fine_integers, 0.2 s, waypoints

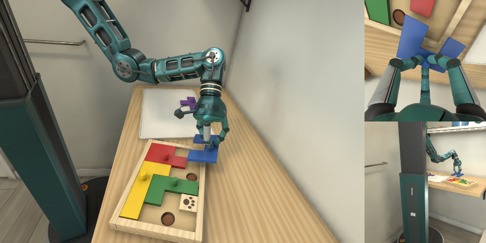R 430 -354 959, 15 -15 -98, 70 71 0, 12, tips 0 -13 152, 13 7 152, -13 7 152. Base. Camera 142 -694 1319, 38 74 -56, 91 -41 9
42968,-35364,95908,11196,27232,-1243,1210,0,-1347,15156,1278,738,15154,-1283,741,15176,0,0,0

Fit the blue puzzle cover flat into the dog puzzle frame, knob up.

38804,-36235,94796,10889,28909,-645,13,0,-20,14458,-442,-237,14098,538,-313,14011,3,2,-3
